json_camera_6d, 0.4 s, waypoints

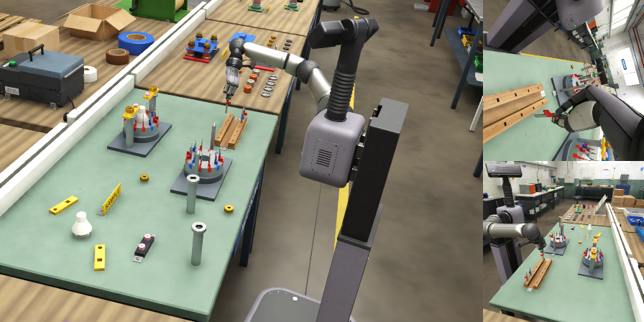R -52 -245 2053, -36 83 43, 14 51 -85, 0, tips 13 32 104, 14 46 105, 5 37 61, -9 34 54. Base. Camera 1000, 11 -85 -51
{"arm": {"position": [-0.052, -0.245, 2.053], "rotation": [0.923, 0.249, 0.295, 0.136, 0.505, -0.852], "gripper": 0.000, "thumb": [0.013, 0.032, 0.104], "index": [0.014, 0.046, 0.105], "middle": [0.005, 0.037, 0.061], "ring": [-0.009, 0.034, 0.054]}, "base": [0.000, 0.000, 0.000]}

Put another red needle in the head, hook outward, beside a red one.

{"arm": {"position": [-0.073, -0.227, 1.900], "rotation": [0.799, 0.051, 0.599, 0.520, 0.440, -0.732], "gripper": 0.000, "thumb": [0.013, 0.032, 0.104], "index": [0.014, 0.044, 0.105], "middle": [0.006, 0.037, 0.061], "ring": [-0.009, 0.034, 0.055]}, "base": [0.000, 0.000, 0.000]}
